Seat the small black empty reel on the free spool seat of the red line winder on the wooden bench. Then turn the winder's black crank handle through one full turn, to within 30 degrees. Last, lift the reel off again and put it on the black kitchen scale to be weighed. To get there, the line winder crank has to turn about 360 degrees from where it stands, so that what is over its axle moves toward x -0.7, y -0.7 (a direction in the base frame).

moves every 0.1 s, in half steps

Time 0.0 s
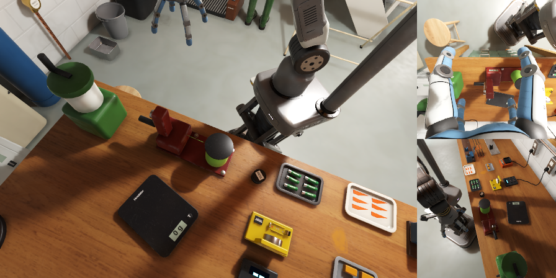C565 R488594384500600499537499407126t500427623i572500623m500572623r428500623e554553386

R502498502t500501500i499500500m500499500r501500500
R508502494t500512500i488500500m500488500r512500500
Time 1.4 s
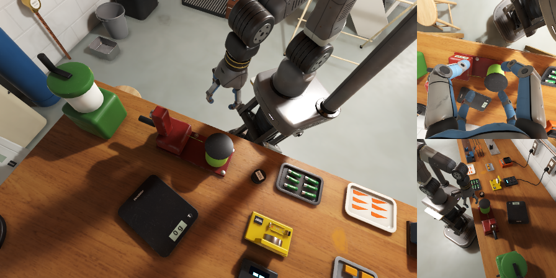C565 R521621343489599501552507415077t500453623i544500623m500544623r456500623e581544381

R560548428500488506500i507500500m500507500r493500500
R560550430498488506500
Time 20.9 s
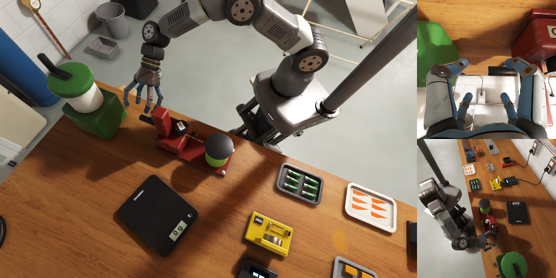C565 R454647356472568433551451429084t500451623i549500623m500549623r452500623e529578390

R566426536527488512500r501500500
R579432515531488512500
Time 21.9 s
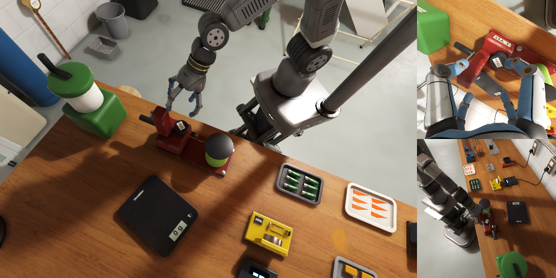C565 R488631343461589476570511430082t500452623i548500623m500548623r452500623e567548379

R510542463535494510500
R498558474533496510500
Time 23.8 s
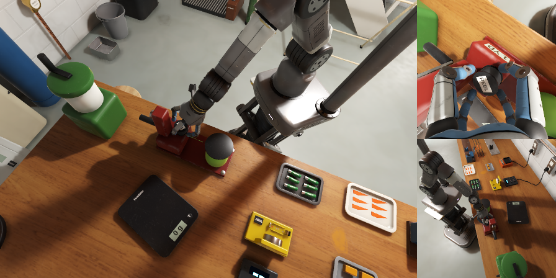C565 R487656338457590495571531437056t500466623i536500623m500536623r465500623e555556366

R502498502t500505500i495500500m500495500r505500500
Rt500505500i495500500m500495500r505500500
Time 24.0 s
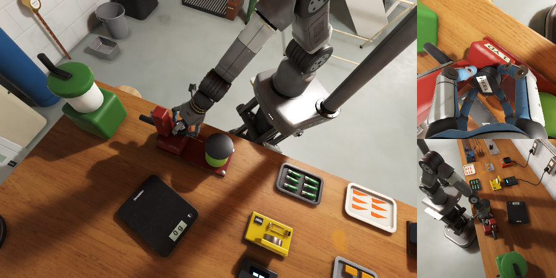C565 R487656338457590495571531437050t500469623i533500623m500533623r468500623e555556366

Rt500505500i495500500m500495500r505500500
Rt500499500i495500500m500499500r505500500
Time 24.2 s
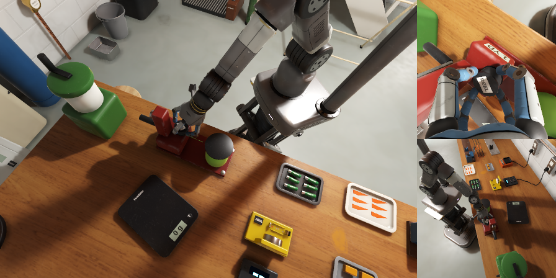C565 R487656338457590495571531437047t500471623i530500623m500531624r470500624e555556366

Rt500502499i497500499m500496499r504500499
Rt500507498i491500497m500489497r510500497
Rt500512496i485500494m500483494r516500494
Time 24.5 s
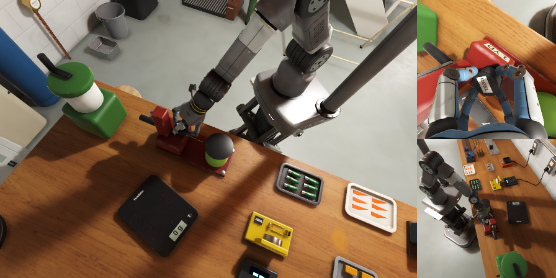C565 R487656338457590495571531437046t500471623i530500623m500530623r470500623e555556366

Rt500512496i483500494m500483494r517500493
Rm500483494
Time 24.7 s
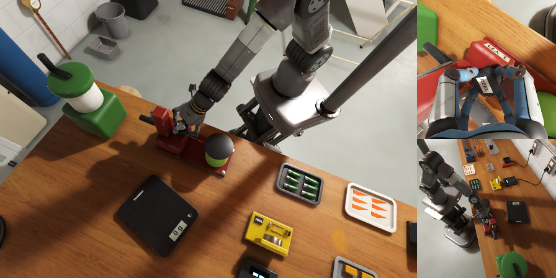C565 R487656338457590495571530437044t500472623i529500623m500530623r471500623e555556366

R500498504r516500494
R500498506
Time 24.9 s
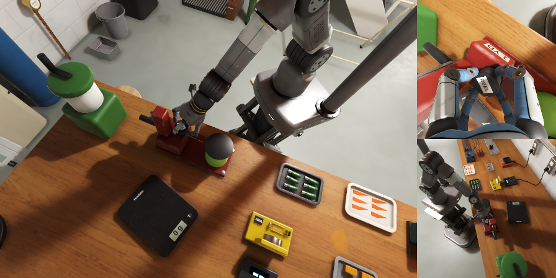C565 R487656338457590495571530437044t500472623i529500623m500529623r472500623e555556366

hold
hold
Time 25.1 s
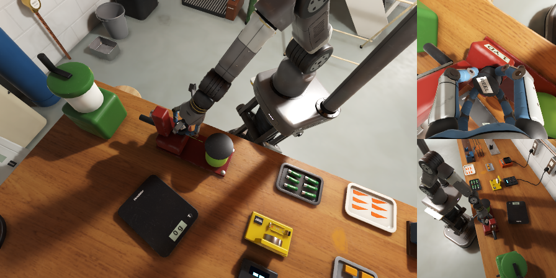C565 R487656338457590495571530437044t500472623i529500623m500529623r472500623e555556366

hold
R504480502
R510462497500498500500
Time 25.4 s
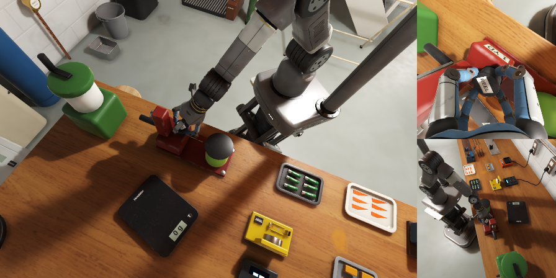C565 R487655338457590495571530437044t500472623i529500623m500529623r472500623e555556366

R519452483500494500500
R526454462500490500500
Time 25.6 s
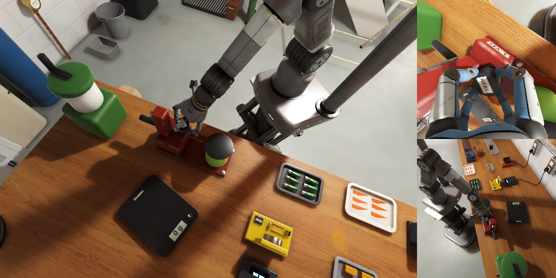C565 R489650337457590494572531438044t500472623i529500623m500529623r472500623e559554367

R518466433498486500500
R504480410498482498500
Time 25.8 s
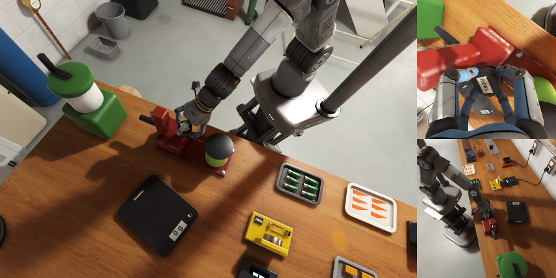C565 R491646330457590492575531442044t500472623i529500623m500529623r472500623e561553366

R490498400500480498500
R476510397500480500500
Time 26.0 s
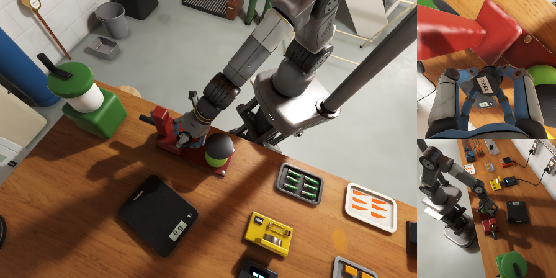C565 R490646319459590489580530447044t500472623i529500623m500529623r472500623e559556361

R466518400498482500500
R462522404498482500500
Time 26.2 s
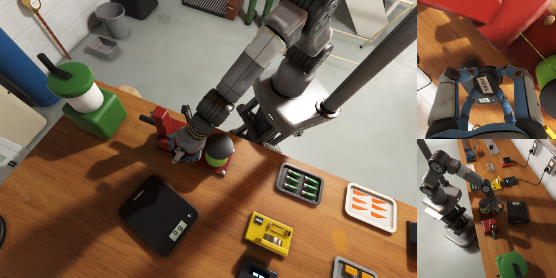C565 R487648307460590486583530453044t500472623i529500623m500529623r472500623e554562355

R458528408498482502500
R457534412498482502500
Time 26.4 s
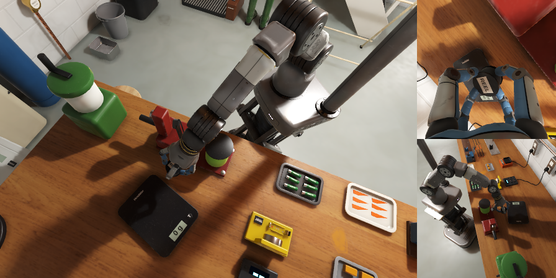C565 R482651297460590483586530458044t500472623i529500623m500529623r472500623e550569349

R455542417500482502500
R457548424500482502500
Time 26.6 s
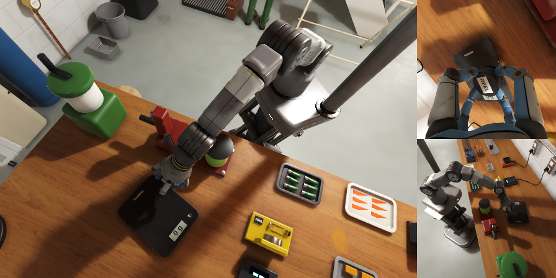C565 R478656288461590481588530464044t500472623i529500623m500529623r472500623e546579344

R466552442498482502500
R478548463498484502500
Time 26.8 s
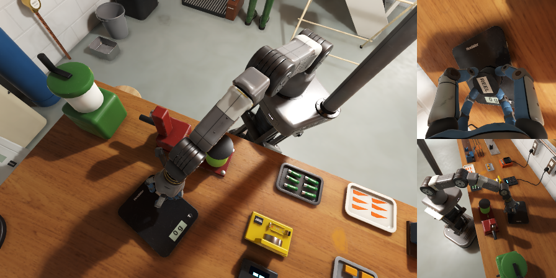C565 R474662280463590479591531470044t500472623i529500623m500529623r472500623e542591340

R487538485498490502500
R496528496
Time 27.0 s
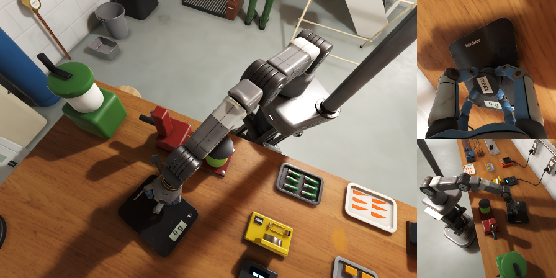C565 R473666278463590477592531474044t500472623i529500623m500529623r472500623e541598339

R498520502
R500518504
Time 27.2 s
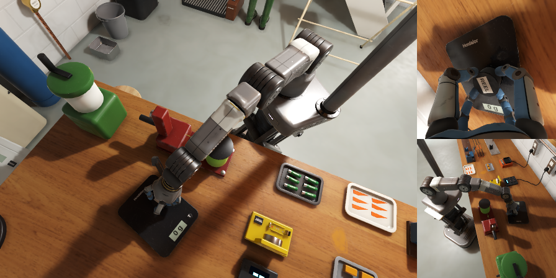C565 R472669278463590477592531474044t500472623i529500623m500529623r472500623e541600338

hold
hold
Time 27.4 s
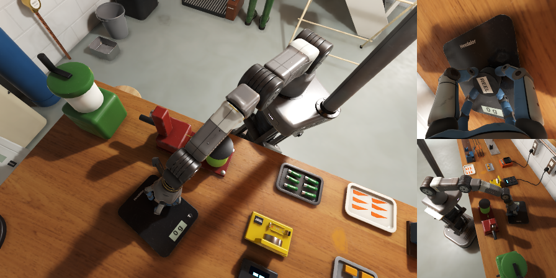C565 R472671278463590476591531474044t500472623i529500623m500529623r472500623e540600338

hold
R502498502
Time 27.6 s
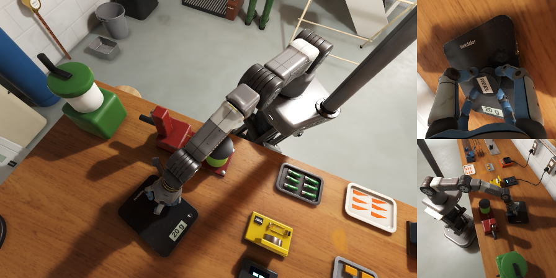C565 R472670278463590476591531474044t500472623i529500623m500529623r472500623e540600338

Rt500509497i488500496m500487496r512500496
R502496502t500503499i496500499m500496499r504500499
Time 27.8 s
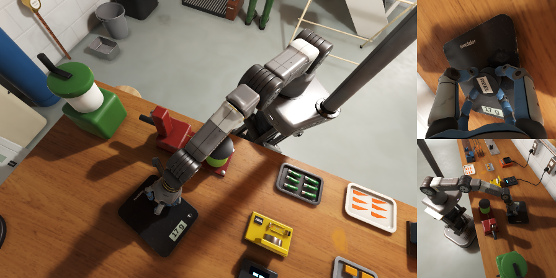C565 R472671278463590476591531474044t500472623i529500623m500530623r471500623e540601338

Rt500499500i501500500m500501500r499500500
R500494504t500497500i503500500m500503500r497500500
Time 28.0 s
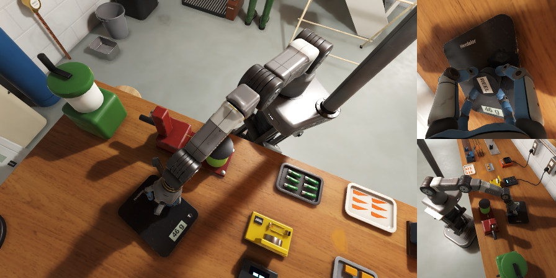C565 R472670278463590476591531474046t500471623i530500623m500531623r470500623e541600338

Rt500495500i505500500m500505500r495500500
R502494504t500487500i512500500m500512500r488500500
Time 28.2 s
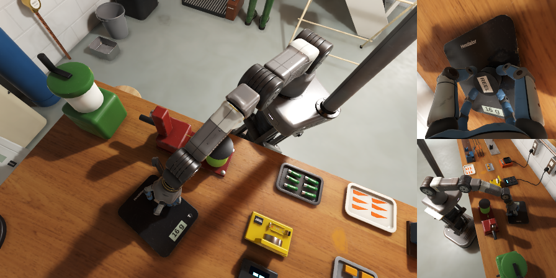C565 R472670278463590476591531474050t500469623i532500623m500533623r468500623e540600338

R502490502t500489500i509500500m500509500r490500500
R502478502t500493500
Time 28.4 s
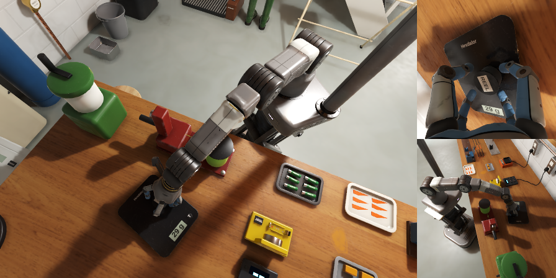C565 R472670278463590476591531474066t500460623i539500623m500540623r461500623e541600338

R502466504
R504452506
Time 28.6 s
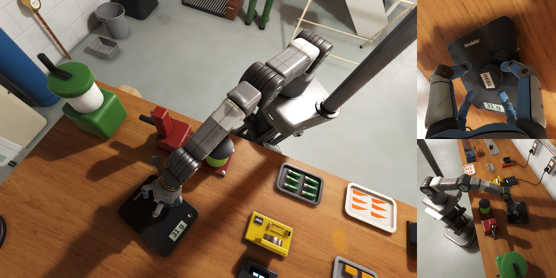C565 R472666278463590476591531474069t500458623i541500623m500541623r459500623e541598339

R507440510i501500500
R515430515
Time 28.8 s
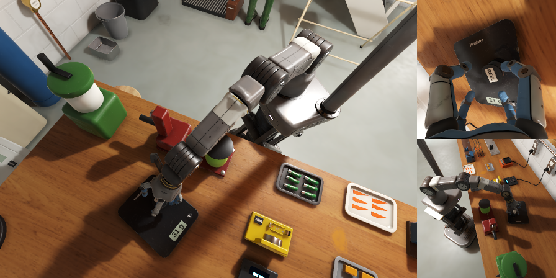C565 R473660278463590476591531474070t500458623i541500623m500541623r459500623e542593339

R521426521
R526430524
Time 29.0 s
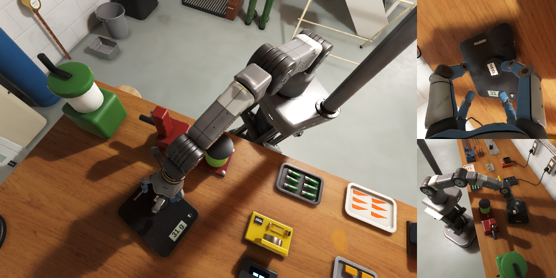C565 R475653280463590476591531474070t500458623i541500623m500542623r459500623e544586341

R524438525
R517452519
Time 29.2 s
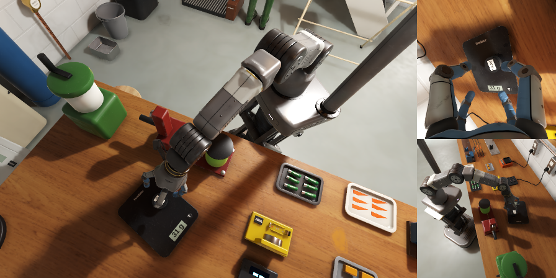C565 R477646283462590476591531474070t500458623i541500623m500542623r459500623e546579344

R513468513
R506482508
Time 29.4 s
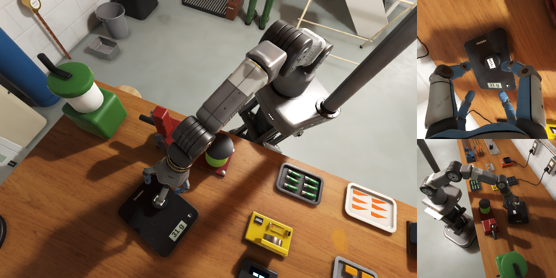C565 R478643284463590476591531474070t500458623i541500623m500542623r459500623e547576345

hold
hold
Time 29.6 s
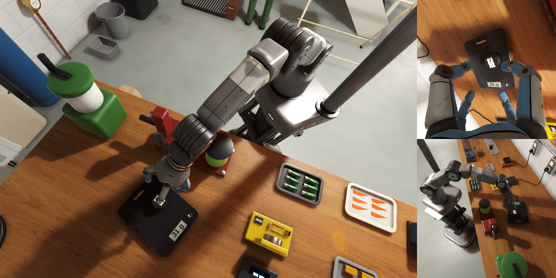C565 R479642284463590476591531474070t500458623i541500623m500542623r459500623e548575345

hold
hold
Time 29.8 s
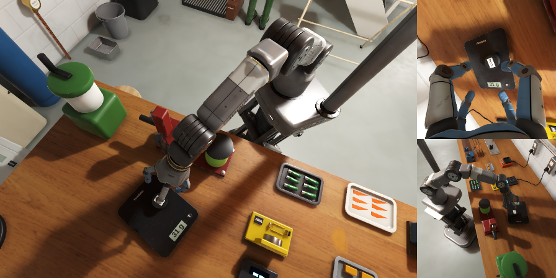C565 R479642284463590476591531474070t500458623i541500623m500542623r459500623e548576345

hold
hold
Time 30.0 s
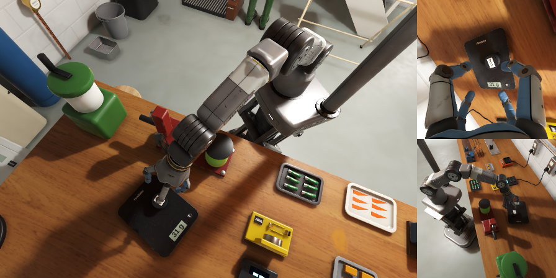C565 R479642284463590476591531474070t500458623i541500623m500542623r459500623e548576345

hold
hold
